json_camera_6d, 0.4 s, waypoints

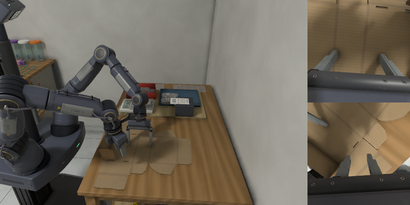R -143 208 961, 12 79 60, 63 41 -66, 39. L -74 204 1129, -3 99 14, -100 -4 8, 102. Base. Camera 741, 0 -88 -48
{"right": {"position": [-0.143, 0.208, 0.961], "rotation": [0.764, -0.463, 0.449, 0.633, 0.405, -0.659], "gripper": 0.039}, "left": {"position": [-0.074, 0.204, 1.129], "rotation": [-0.081, 0.142, -0.987, -0.996, -0.040, 0.076], "gripper": 0.102}, "base": [0.000, 0.000, 0.000]}

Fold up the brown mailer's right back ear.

{"right": {"position": [-0.111, 0.231, 0.955], "rotation": [0.908, -0.343, 0.240, 0.391, 0.489, -0.780], "gripper": 0.045}, "left": {"position": [-0.078, 0.222, 1.137], "rotation": [-0.070, 0.153, -0.986, -0.997, -0.032, 0.066], "gripper": 0.102}, "base": [0.000, 0.000, 0.000]}
